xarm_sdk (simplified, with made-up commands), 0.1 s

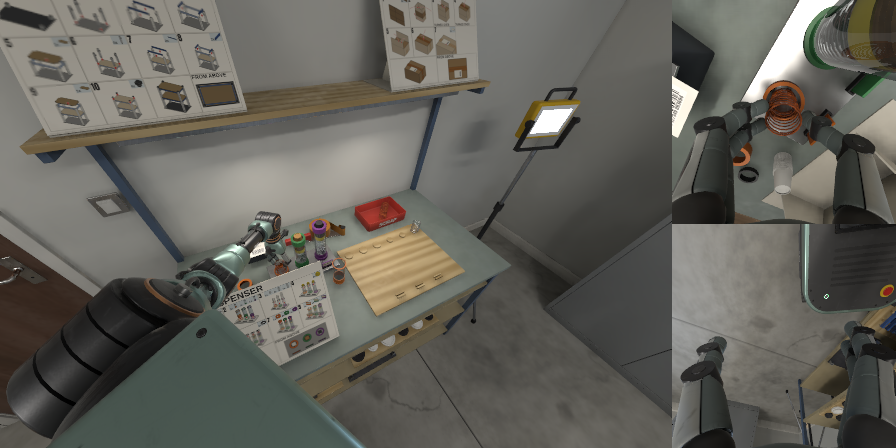R 74 -277 641, 14 -4 -99, 5 100 -4, 126, tips 0 -75 146, 12 74 147, -12 74 147. L 453 572 934, 0 0 -100, 10 -100 0, 35, tips 0 27 146, 12 -25 147, -12 -26 147. Base. Head 35 43. Camera 119 49 1699, 60 42 -69, 57 -82 0
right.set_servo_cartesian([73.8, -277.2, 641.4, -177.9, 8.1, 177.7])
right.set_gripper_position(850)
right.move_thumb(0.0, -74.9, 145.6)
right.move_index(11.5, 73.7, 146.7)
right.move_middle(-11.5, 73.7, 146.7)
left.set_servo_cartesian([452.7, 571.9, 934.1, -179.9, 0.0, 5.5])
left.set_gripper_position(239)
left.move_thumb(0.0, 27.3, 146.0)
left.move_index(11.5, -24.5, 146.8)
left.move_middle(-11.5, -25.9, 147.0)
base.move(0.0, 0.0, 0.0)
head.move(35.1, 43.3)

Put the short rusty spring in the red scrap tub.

right.set_servo_cartesian([73.9, -277.3, 641.4, -177.9, 8.1, 177.7])
right.move_index(11.5, 73.6, 146.8)
left.set_servo_cartesian([452.8, 572.0, 934.0, -179.9, 0.0, 5.5])
left.set_gripper_position(122)
left.move_thumb(0.0, 13.4, 141.5)
left.move_index(11.5, -14.9, 143.9)
left.move_middle(-11.5, -16.3, 144.1)
base.move(0.1, 0.0, 0.0)
head.move(35.0, 43.3)
